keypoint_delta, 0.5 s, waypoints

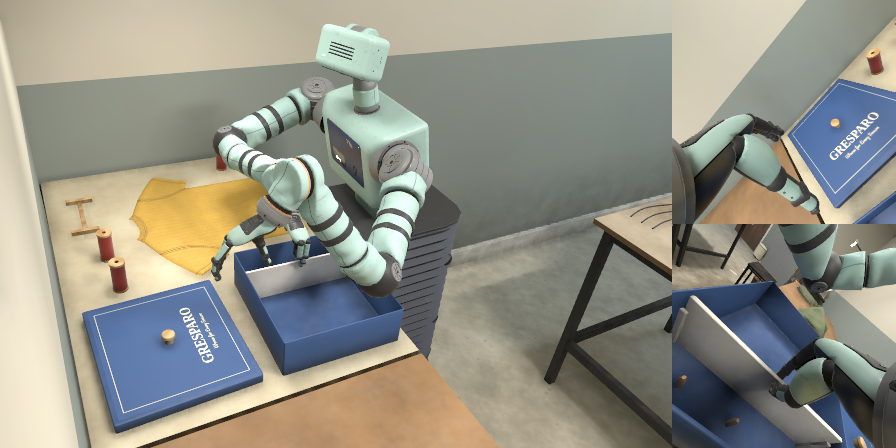R -18 835 1100, 2 100 -9, 41 -9 -91, 0, tips 13 31 103, 14 49 104, 5 38 53. L -118 669 852, 0 100 0, 89 0 45, 81, tips 13 10 103, 18 -89 104, 3 -90 105. Base. Camera 923, 5 55 83, 100 -8 0

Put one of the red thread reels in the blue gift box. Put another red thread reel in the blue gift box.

R500500500496501509504499491t499491501i499508501m500497505 L500500500 B500500500
